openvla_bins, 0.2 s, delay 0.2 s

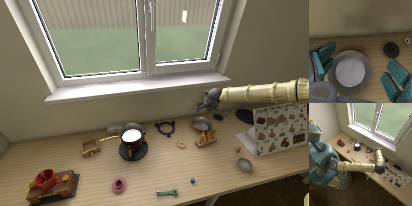R 365 42 992, 9 36 93, 98 11 -14, 100. Base. Camera 782, 0 -81 -59

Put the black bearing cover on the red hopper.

163 128 150 129 134 134 227 128 128 128
